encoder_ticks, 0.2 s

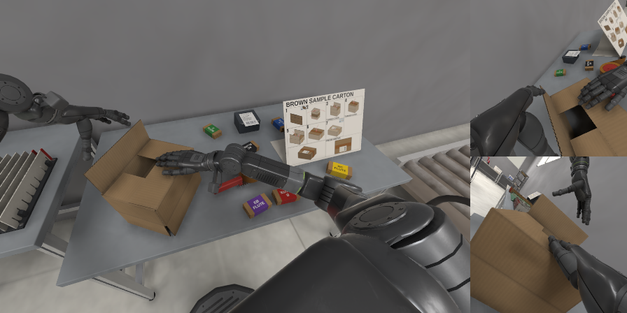R joints 27 40 -39 106 51 -37 -5, 498 -102 143, 34 30 -89, 63 63 45, 25, tips 55 104 74, 25 138 103, 4 149 107, -17 138 104, -37 115 94. L joints 78 19 -56 63 80 -75 -5, 600 47 306, -14 -13 -98, -70 72 0, 96, tips 8 30 114, 24 -124 115, 4 -148 107, -17 -140 103, -31 -110 98. Torso joints 338. Base. Head -32 46. Camera 63 -43 670, 58 -37 -73, -53 -85 1
2353,2499,1602,3259,2623,1632,1988,25,55,104,74,25,138,103,4,149,107,-17,138,104,-37,115,94,2937,2265,1408,2770,2956,1199,1991,96,8,30,114,24,-124,115,4,-148,107,-17,-140,103,-31,-110,98,338,0,0,2048,1683,2572

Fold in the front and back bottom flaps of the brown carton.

2355,2490,1585,3231,2627,1617,1982,11,55,104,74,25,128,112,4,148,107,-17,129,112,-37,110,98,2947,2262,1454,2627,3028,1162,1877,96,8,30,114,24,-125,115,4,-147,107,-17,-140,103,-31,-110,98,337,0,0,2048,1685,2571
